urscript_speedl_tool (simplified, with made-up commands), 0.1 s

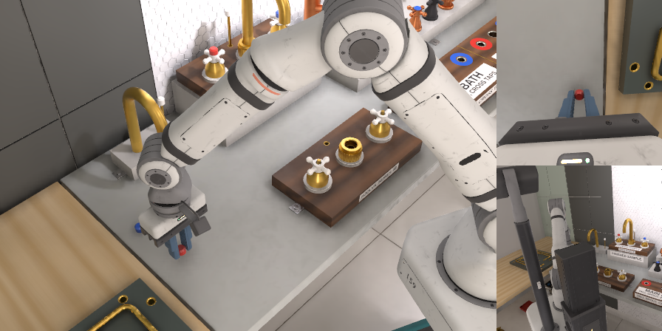R -148 857 635, 1 100 0, -72 1 -70, 18. Base. Camera 894, -2 71 70, 100 3 0

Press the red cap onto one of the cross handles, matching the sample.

speedl(in_tool([0.051, -0.213, -0.078, 0.00, 0.00, 0.00]), a=5)
rq_move(255)
set_base([0.000, 0.000, 0.00])
